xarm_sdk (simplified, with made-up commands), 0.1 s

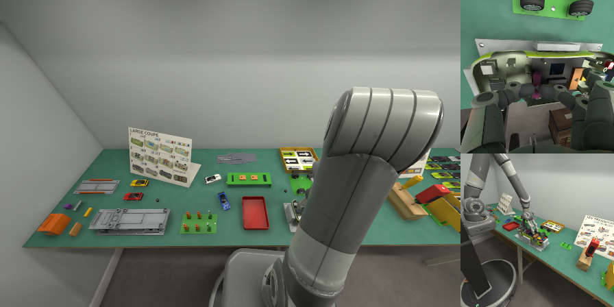R 384 -223 94, -5 -22 -97, 8 -97 22, 7, tips 0 -17 158, 30 95 176, 0 13 159, -30 95 176. Base. Camera 21 163 812, 70 5 -71, 8 -100 0
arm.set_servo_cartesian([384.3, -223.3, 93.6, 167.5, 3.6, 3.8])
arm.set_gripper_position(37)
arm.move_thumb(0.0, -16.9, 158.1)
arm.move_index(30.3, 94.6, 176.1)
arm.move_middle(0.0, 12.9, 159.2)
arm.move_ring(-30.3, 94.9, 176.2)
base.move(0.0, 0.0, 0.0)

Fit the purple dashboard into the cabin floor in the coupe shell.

arm.set_servo_cartesian([384.6, -225.5, 93.4, 172.0, 3.1, 4.1])
arm.set_gripper_position(0)
arm.move_thumb(0.0, -9.3, 153.7)
arm.move_index(30.3, 94.5, 176.2)
arm.move_middle(0.0, 1.9, 153.4)
arm.move_ring(-30.3, 94.8, 176.2)
